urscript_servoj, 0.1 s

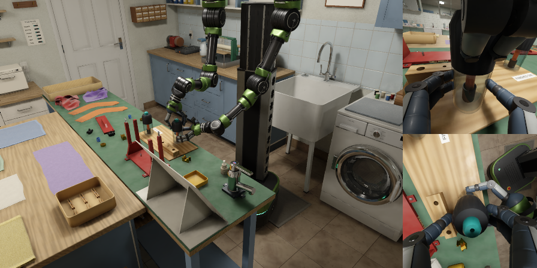R joints -5 10 98 -20 -77 -146, 568 -211 986, -5 3 -100, -87 49 6, 59, tips 0 -39 145, 12 37 146, -12 38 147. L joints -32 20 39 103 -53 -24, 564 -211 911, 71 -67 -21, -68 -73 0, 52, tips 0 35 145, 12 -34 146, -12 -35 146. Torso joints 765. Camera 1754 690 1722, -75 -46 -48, -51 86 -4
servoj([-0.0887, 0.1693, 1.7189, -0.3550, -1.3518, -2.5545]) # right
rq_move(135) # right
set_thumb([0.000, -0.039, 0.145]) # right
set_index([0.012, 0.037, 0.146]) # right
set_middle([-0.012, 0.038, 0.147]) # right
servoj([-0.5553, 0.3445, 0.6891, 1.7912, -0.9205, -0.4162]) # left
rq_move(149) # left
set_thumb([0.000, 0.035, 0.145]) # left
set_index([0.012, -0.034, 0.146]) # left
set_middle([-0.012, -0.035, 0.146]) # left
set_torso([0.765])

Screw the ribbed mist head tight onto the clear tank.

servoj([-0.0544, 0.1445, 1.7482, -0.1685, -1.2570, -2.8766]) # right
rq_move(154) # right
set_thumb([0.000, -0.034, 0.146]) # right
set_index([0.012, 0.033, 0.146]) # right
set_middle([-0.012, 0.033, 0.147]) # right
servoj([-0.5552, 0.3449, 0.6883, 1.7914, -0.9205, -0.4170]) # left
rq_move(179) # left
set_thumb([0.000, 0.008, 0.138]) # left
set_index([0.012, -0.012, 0.140]) # left
set_middle([-0.012, -0.012, 0.140]) # left
